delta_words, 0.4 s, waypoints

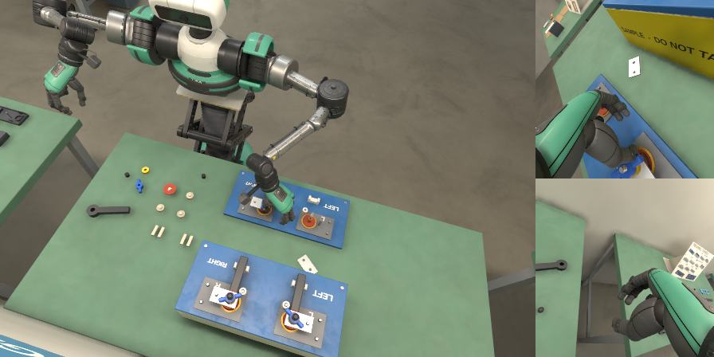R -529 729 678, -1 100 -1, -71 -1 -70, 29, tips 15 25 125, 24 69 126, 6 68 125, -10 40 66, -21 39 60. L 97 919 430, -10 99 7, -85 -12 51, 47, tips 12 -17 124, 24 -79 125, 7 -79 125, -10 -40 66, -21 -39 59. Base. Camera 990, 7 85 52, 100 -8 0

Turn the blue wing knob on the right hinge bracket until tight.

R right 0 tipaway 0t500500500i500500500m500499500r500500500l499501499 L left 15 away 40 tipaway 0 open 3t504503501i500499500m500500500r500500500l500500500 B500500500
